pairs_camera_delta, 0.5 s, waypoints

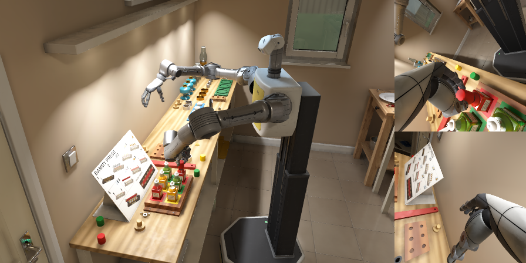R -265 -179 1909, 0 88 47, -85 25 -46, 104, tips 9 -10 133, 25 112 135, 6 113 135, -11 113 131. L -86 163 1628, -21 78 59, -59 38 -71, 23, tips 15 -30 134, 26 -70 135, 7 -69 135, -11 -47 60. Base. Camera 1915, 0 -88 -48

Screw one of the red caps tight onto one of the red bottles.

R: position x=+0 y=+0 z=+1 rotation rx=+0.0 ry=+0.0 rz=-0.1 ring ring_x=+0 ring_y=+0 ring_z=+0 | L: position x=-2 y=+2 z=+0 rotation rx=-0.2 ry=+54.9 rz=+29.5 grip=-15 thumb thumb_x=+3 thumb_y=-34 thumb_z=-13 index index_x=-3 index_y=+19 index_z=-7 middle middle_x=-1 middle_y=+18 middle_z=-8 ring ring_x=+0 ring_y=+0 ring_z=+0 | base forward=+0 left=+0 turn_left=+0.0
